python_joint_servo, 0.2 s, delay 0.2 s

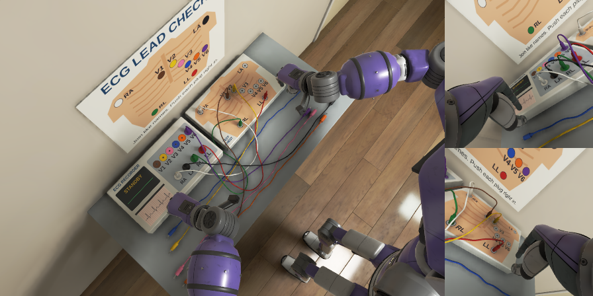R joints 109 55 -100 106 41 -68 68, 571 -261 128, 5 -18 -98, 99 -11 7, 6, tips 15 32 124, 16 62 125, 7 43 74, -10 40 66. L joints 108 57 -99 111 37 -71 72, 553 259 126, 7 20 -98, -99 -12 -9, 5, tips 15 -32 124, 16 -61 125, 7 -43 74, -10 -40 66. Torso joints 452. Base. Camera 401 243 1054, 20 -21 -96, -75 -66 -1
right.servo_j([1.910, 0.959, -1.744, 1.849, 0.718, -1.187, 1.193])
right.gripper.move(0.006)
right.move_thumb(0.015, 0.032, 0.124)
right.move_index(0.016, 0.062, 0.125)
right.move_middle(0.007, 0.043, 0.074)
right.move_ring(-0.010, 0.040, 0.066)
left.servo_j([1.883, 0.988, -1.734, 1.939, 0.648, -1.246, 1.254])
left.gripper.move(0.005)
left.move_thumb(0.015, -0.032, 0.124)
left.move_index(0.016, -0.061, 0.125)
left.move_middle(0.007, -0.043, 0.074)
left.move_ring(-0.010, -0.040, 0.066)
torso.move(0.452)
base.move(0.000, 0.000, 0.000)

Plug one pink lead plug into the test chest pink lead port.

right.servo_j([1.913, 0.938, -1.902, 2.045, 0.496, -1.490, 1.252])
left.servo_j([1.853, 1.124, -1.864, 2.143, 0.408, -1.449, 1.193])
left.gripper.move(0.006)
left.move_middle(0.007, -0.043, 0.075)
left.move_ring(-0.010, -0.040, 0.065)
torso.move(0.450)
